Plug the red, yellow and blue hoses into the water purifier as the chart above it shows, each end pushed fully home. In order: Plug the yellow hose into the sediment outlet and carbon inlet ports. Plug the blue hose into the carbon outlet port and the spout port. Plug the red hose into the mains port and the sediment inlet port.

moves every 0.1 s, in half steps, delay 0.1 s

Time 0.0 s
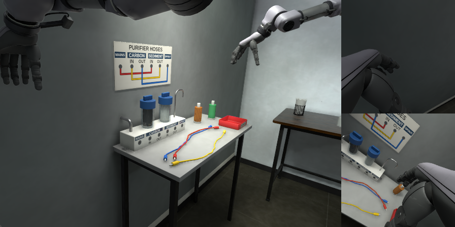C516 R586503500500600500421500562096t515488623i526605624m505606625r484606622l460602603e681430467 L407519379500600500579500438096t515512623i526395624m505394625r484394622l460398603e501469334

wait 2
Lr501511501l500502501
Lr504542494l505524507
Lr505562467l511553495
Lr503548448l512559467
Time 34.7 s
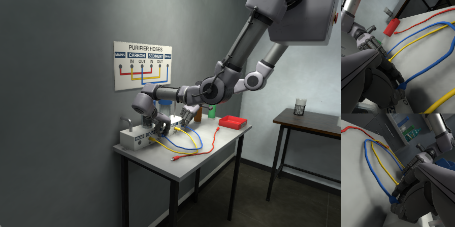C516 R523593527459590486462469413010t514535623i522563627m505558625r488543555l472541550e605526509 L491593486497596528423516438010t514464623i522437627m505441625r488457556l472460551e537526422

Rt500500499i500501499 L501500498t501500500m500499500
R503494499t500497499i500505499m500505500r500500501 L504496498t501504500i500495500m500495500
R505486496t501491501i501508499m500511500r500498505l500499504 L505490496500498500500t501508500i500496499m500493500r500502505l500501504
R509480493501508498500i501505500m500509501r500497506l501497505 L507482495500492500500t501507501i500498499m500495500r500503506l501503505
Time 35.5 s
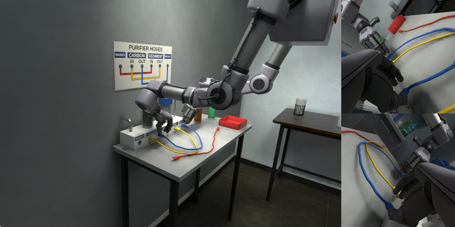C516 R527586526461592492450471418029t515525624i522569626m505568625r489540564l473538558e614530498 L493588483492596526434514426024t515472624i522433625m505433625r489460564l473463558e548531413

R546484504503530495500 L521494461497462501500
R550488506503530495500 L520500458497462501500
R551492509501530494500 L518502457499462502500
R551496509501530494500 L518502457499462502500
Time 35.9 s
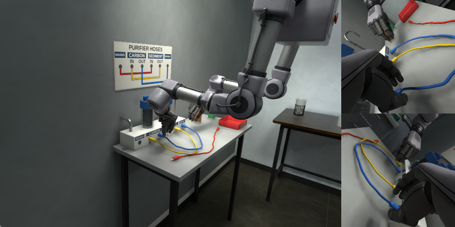C516 R537583527464593502432475431028t515525624i522569625m505568625r489540566l473538559e627533489 L497586474484597521458513410024t515473624i522433625m505434626r489460566l473462559e561533401

R550498510503530495500 L520502458497460501500
R550498510503530495500 L518502457497460501500
R550500510501530494500 L518502457497462501500
R548502512501530494500 L517502459497462501500
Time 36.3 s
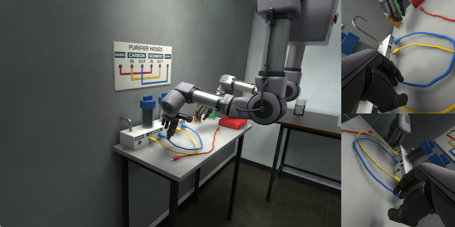C516 R548583530470595511417479448028t515525624i522569625m505568625r489540566l473538559e638533482 L501586464479597514486511402024t515473624i522433625m505434626r489460566l473462559e575532393

R548504512504530493500 L516502461497462501500
R548504512504530493500 L517502459496462502500
R547506511501530494500 L516502456496462502500
R547508514501530494500 L515502458496462502500
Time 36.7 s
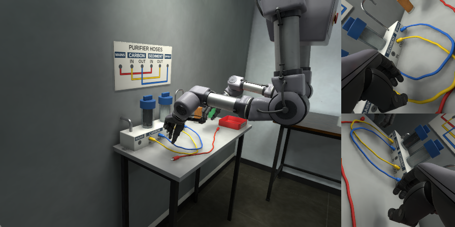C516 R559583533478596518406484468028t515525624i522569625m505568625r489540566l473538559e647531475 L505587455476597505514509401024t515473624i522433625m505434626r489460566l473462559e588530389

R546510516503530495500 L514504460496462502500
R542516515504530493500 L514506460496460502500
R534522513502530492500 L512512463497462501500
R522526510501530494500 L503518474497462501500
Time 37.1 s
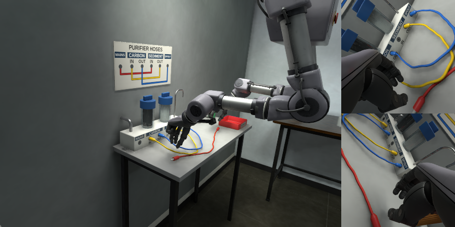C516 R569586536487596524401489490028t515525624i522569625m505568625r489540566l473538559e652529470 L508588446475597496542507410024t515473624i522433625m505434626r489460566l473462559e599526389

R511526509503528495500 L498520483496464502500
R507524509503524495500 L500518493496468502500
R502516504503518495500 L498514499497478501500
R501508503502510497500 L497508501499488502500
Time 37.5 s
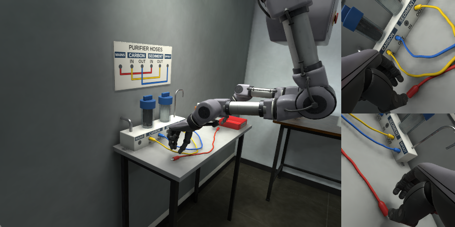C516 R572592538495596526401493510028t515525624i522569625m505568625r489540566l473538559e649528466 L508591442476596488563506423024t515473624i522433625m505434626r489460566l473462559e603525395

hold
hold
R500500500500500500500
R498502499 L500502500
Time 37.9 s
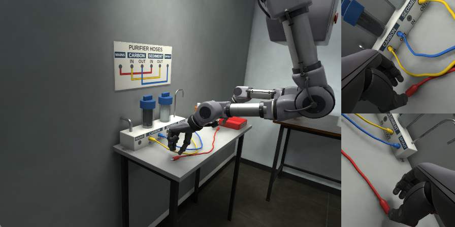C516 R572592539497596527401494512028t515525624i522569625m505568625r489540566l473538559e648528465 L508592442476596487566506425024t515473624i522433625m505434626r489460566l473462559e603525395

R499512497 L505510503
R501522498 L511520509
R501528498 L509528508501502498500
R500530500500498500500 L505532503
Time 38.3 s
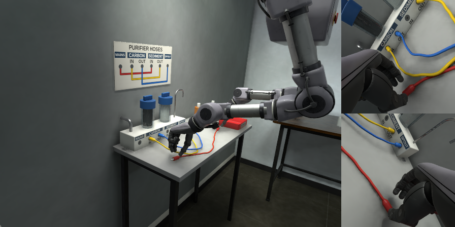C516 R572595538497596527401494512028t515525624i522569625m505568625r489540566l473538559e648528466 L509595443476596487565506425024t515473624i522433625m505434626r489460566l473462559e603525396

R498526499 L501528498500502500500
R500518500 L500518500
L499510502
hold
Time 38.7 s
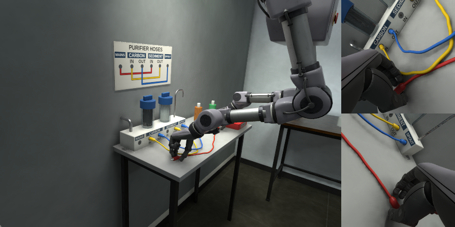C516 R572600538497596527401494512028t515525624i522569625m505568625r489540566l473538559e648529467 L510600443476596488565506424024t515473624i522434625m505434626r489460566l473462559e602526396

Lt501499501
Rt501500500
Rt501501500i500498500m500498500 Li500502500m500502500
Rt501504500i500495500m500495500 Lt501496500i500505500m500506500
Ri500495500m500495500 L501504498t501494500i500505500
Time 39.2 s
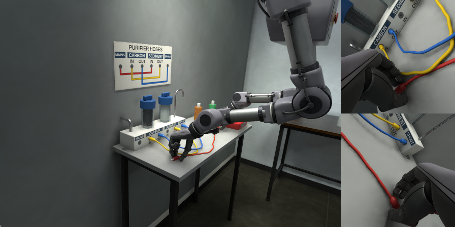C516 R572600538497596527401494512027t514525624i522568625m505567625r489540566l473538559e648529467 L510600444476596487565506424023t514473625i522435625m505435626r489460566l473462559e602526396

Ri500495500m500495500 Lt501493500i499505500m500506500
Rt501505500 L498506499t501493500i499505500m500506500
R498506499i500498500 L497508501t501492500i499506500m500506500
Rt501505500 Lt501491499i499506499m500500499
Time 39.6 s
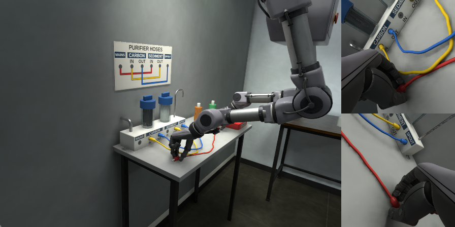C516 R572600538497596527401494512019t514528624i522562625m505562625r489540566l473538559e648529467 L510600443476596487565506424012t514469625i521441626m505443626r489460566l473462559e602526396

Rt501508498i500496499m500496498r500500499 Lt502488497m500505498
Rt502517495i499492497m500492497r500500497l500500498 Lt504471488i499512494m500513493r500500498l500500498
Rt503517495m500493497 Lt507457477i498521490m500520489r500500497
Rt502512496i499492498m500495498r500500497l500500497 Lt509453472i498523488m500522486r500500497l500500497
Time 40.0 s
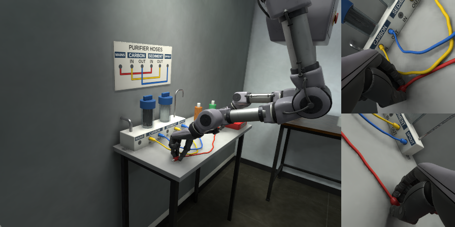C516 R572600538497596527401494512010t514533623i522559624m505557624r489540564l473538558e648529467 L510600444476596487565506424008t513467625i521444625m505444625r489460565l473462558e602526396

Rt503516495i499490497m500494498r500500497 Lt509455474m500522487r500500497
Rt505529487i499483494m500488494l500500498 Lr500500497l500500498
R503502499t506539478i498478490m500483490r500500497l500500498 L500506500500502500500r500500497l500500498
R503496499500494500500m500483490l500500498 L501500498500510500500
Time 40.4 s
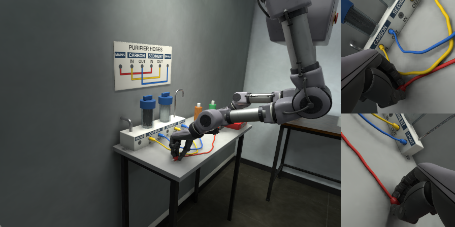C516 R572600538497596527401493512007t514534623i521559625m505556623r489540560l473538555e648529467 L510600444476596488564506424007t513465624i521444625m505444625r489460561l473462555e602526396

R503488499499484502500t507539478i498476488m500481489r500501497l500501498 L499492497503518499500t509454473i498524489m500523487r500499497l500499498
R500476500498476503500t507532484i498479491m500483491l500501498 L498480499504526500500
R497468498500472504500t506527489i499482493m500486493r500501498l500501498 L499470502504534500500t508460479i498521491m500521489r500499497l500499498
R485464494500468504500t506527488r500501499l500501498 L497464512504538500500t507465484i499518492m500518491r500499498l500499498
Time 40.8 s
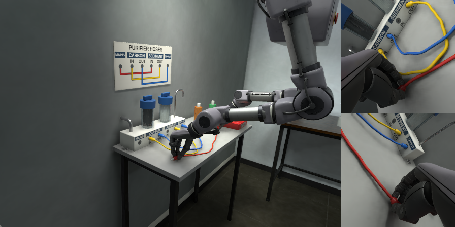C516 R572596538492596526400492498007t513535623i521559625m505556624r488541557l473539553e652529471 L509597444474596493552508415006t512465624i521443626m505443626r488459557l473461553e600526390

R472464488498468503500r500501499 L496462523504536500500t507461480i498521490m500520488r500499499
R461464487497468505500t506530486i498481492m500486492r500502499l500501499 L492464533505538499500t507463482i498520491m500519489r500498499l500499499
R459470483497470505500t507534483i498479491m500484491 L492468537505538499500t508459478i498522490m500521488
R454476480500470504500t507538480i498477489m500482489 L490472541504536500500t508456474i498524488m500523486
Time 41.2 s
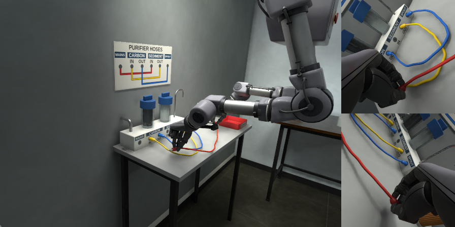C516 R565589535483596522404488475007t513535623i521558625m505556624r488543556l472540551e649531475 L508590449473596504526511404007t513465624i521443626m505444626r488457555l472460551e593528386

R452480479500468504500t506532485i498480491m500485491 L490478545504536500500t509454473i498525488m500524486
R450486478497468505500t506528488i499482492m500486493 L490484550505538499500
R450490475497468505500t506530486i498481491m500485492 L491488551505538499500
R451494473498470503500t507534483i498479490m500483490 L492492549505536499500
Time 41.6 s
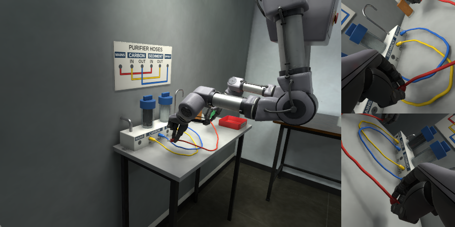C516 R555585530475595517413485454007t513535623i521558625m505555624r488543556l472540551e640532478 L507585460476596514499514401006t512465624i521444626m505444626r488456555l472460551e583531389

R451498473498468503500t506528487i499483492m500487492 L494498550505538499500
R450500475497468505500 L491502551505538499500
R451502476499468506500t507532484i498481491m500485491 L490502550505536499500
R452504479500468504500t507536481i498478490m500483490 L489504547504536500500
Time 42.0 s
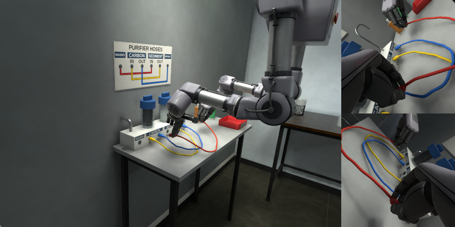C516 R544585524469595509427482434007t514535623i521558625m505555624r488543555l472540551e628532482 L505585471481595524471518406006t512465624i521444626m505444626r488456555l472460551e571533397

R455504483498470503500t506532484i498480491m500485491 L486504543504536500500
R459502495498470503500t506530486i499482492m500486492 L482504536505536499500
R466504503498470503500t507534483i498479490m500484490 L479502527505536499500
R473504507498476503500t506530486i498481492m500486492 L482502519503530499500
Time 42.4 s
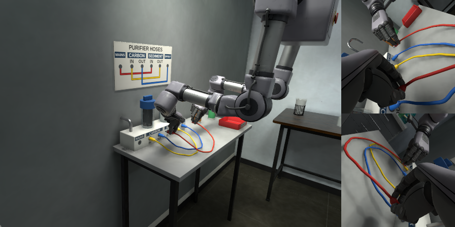C516 R534585521465594500445479419007t514535623i521558625m505555624r488543556l472540551e618531489 L502586480489594532447521418006t512465624i521444626m505444626r488456555l472460551e557533405

R483502509498482503500 L487502514503522499500t509456475i498523488m500523486
R494500503499490502500t506528488i499482493 Lt508460479i498521490m500521488
L500502500500504500500t507465483i499518492m500518490
R501502498i499482492 L501500498
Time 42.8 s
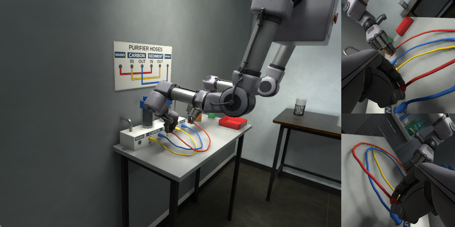C516 R531586522463593495455478414007t514535623i521558625m505555624r488543556l472540551e614530494 L500586482493594534436523426007t512465624i521444626m505444626r488456555l472460551e552532408

hold
B500501500
B500509500
B500523500
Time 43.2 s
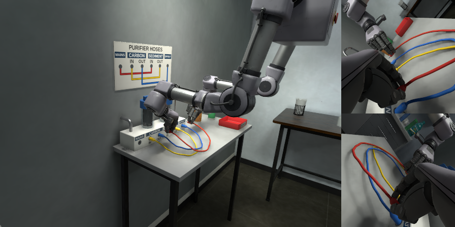C516 R531586522463593495455478414007t514534623i521558625m505555624r488543556l472540551e613530493 L500586482494594534436523427007t513465624i521443626m505444626r488456555l472460551e551532407

B500538500
B500549500
B500555500
B500553500
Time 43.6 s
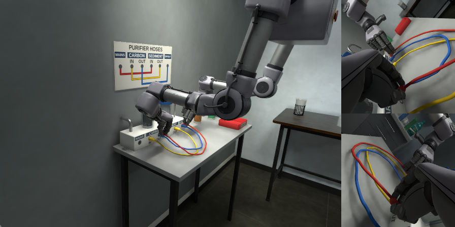C516 R520586508463593495455478414007t514534623i521558625m505555624r488543556l472540551e601530478 L489586468493594534436522426007t513465624i521443626m505444626r488456555l472460551e539532392

B500545500
B500534500
B500517500
hold
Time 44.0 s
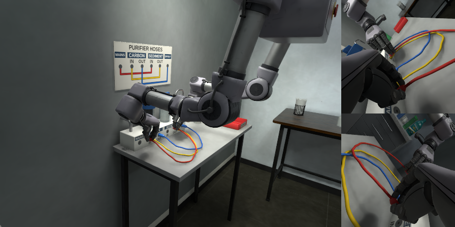C516 R508586493463593495455478414007t514534623i521558625m505555624r488543556l472540551e592530465 L477586453493594534436522426007t513465624i521443626m505444626r488456555l472460551e530532380

hold
hold
hold
hold
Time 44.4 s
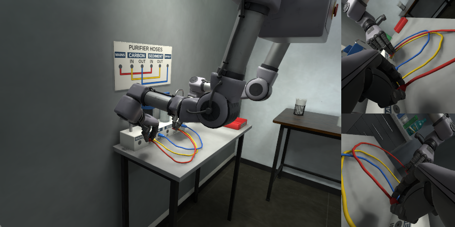C516 R509586494463593495455478414007t514534623i521558625m505555624r488543556l472540551e592530466 L478586454493594534436522426007t513465624i521443626m505444626r488456555l472460551e530532380

hold
hold
hold
R499510502 L499510502
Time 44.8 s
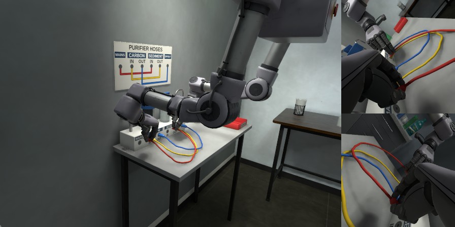C516 R509586494463593495455478414007t514534623i521558625m505555624r488543555l472540551e592530466 L478586454493594534436522426007t513465624i521443626m505444626r488456555l472460551e530532380

R500520504500498500500 L499520502
R499526506 L496526502
R496528507500498500500 L495530504
R493524508500496500500 L491524507
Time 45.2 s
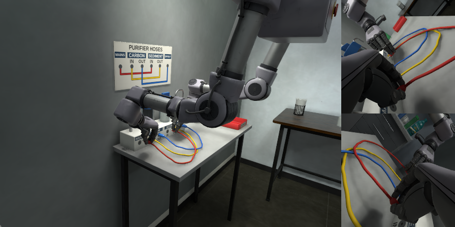C516 R508590494463593495456478413007t514534623i521558625m505555624r488543556l472540551e591530469 L477590455494594534436522426007t513465624i521443626m505444626r488456555l472460551e528531382

R489514510 L490514508
R489504510 L488506509
R491500507 L491500507
R493500505 L493500505
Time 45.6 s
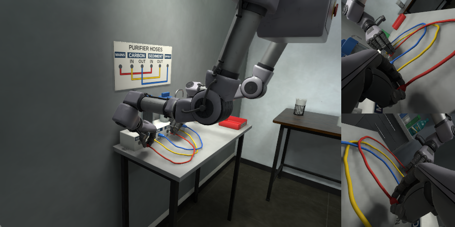C516 R506593496463593494457478413007t514534623i521558625m505555624r488543555l472540551e589529472 L475593456493594534436523426007t513465624i521443626m505444626r488456555l472460551e526531384

R491500507 L491500507
R489500507 L488498509
R488500509 L490500508
R489500510 L489500510
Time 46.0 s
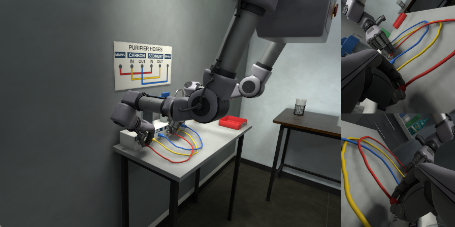C516 R504593498463593494457478413007t514534623i521558625m505555624r488543555l472540551e586528474 L474593458494594534436523426007t513465624i521443626m505444626r488456555l472460551e524530386

R487498514 L484498511t506461480i498520491m500520488
R482496519t505532485i498480491m500485491 L476496514t507457476i498522489m500522486
R478492526t506536482i498477489m500483489 L468494516t508454473i498525488m500524485
R475490531t506539479i498475488m500481488 L465492517
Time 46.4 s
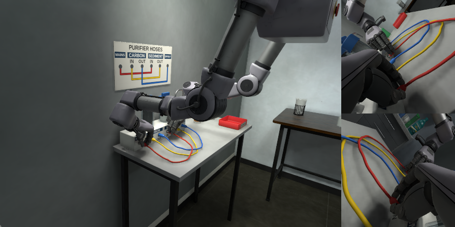C516 R503593499464593493457477412007t514535623i521558625m505555624r488543556l472540551e584527477 L472593459495594534436523427007t513465624i521443626m505443626r488456555l472460551e521529388

R475492531i498475487 L461490519m500524486
R471490534m500479487 L457490521t509455473i498525487
R470488536503502502500t507539477i498476488m500481489 L457488521
L457490521
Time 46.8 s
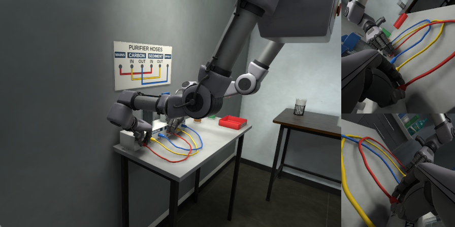C516 R503593500465593492458477412006t514537623i522560626m505557624r488543555l472540551e582525479 L471593459496594534436523427006t513464624i521442626m505442626r488456555l472460551e518528390

hold
L464490518
R476492525 L467490518
R481492517 L475492515
